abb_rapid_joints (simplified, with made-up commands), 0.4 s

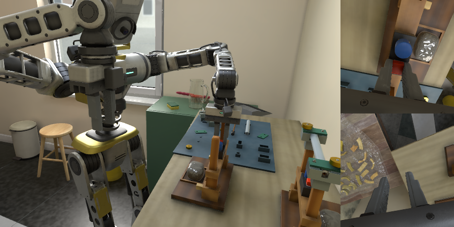R joints 139 61 -117 98 -66 103 -157, 400 -329 343, 0 0 -100, -20 98 0, 29. L joints 104 22 -107 86 -77 80 -11, 481 77 169, 1 0 -100, -95 -32 -1, 17. Torso joints 466. Base. Camera 790 -615 532, -57 75 -34, 79 61 2
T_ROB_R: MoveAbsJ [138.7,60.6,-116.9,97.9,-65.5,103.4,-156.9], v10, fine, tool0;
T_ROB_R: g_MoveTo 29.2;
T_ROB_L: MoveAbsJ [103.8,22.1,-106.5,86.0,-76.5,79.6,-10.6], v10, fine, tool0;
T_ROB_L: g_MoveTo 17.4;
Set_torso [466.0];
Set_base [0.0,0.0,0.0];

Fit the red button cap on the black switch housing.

T_ROB_R: MoveAbsJ [138.3,60.0,-116.9,96.9,-65.5,103.4,-157.4], v10, fine, tool0;
T_ROB_L: MoveAbsJ [101.8,21.6,-107.5,85.2,-77.5,78.2,-11.0], v30, fine, tool0;
T_ROB_L: g_MoveTo 1.4;
Set_torso [464.2];
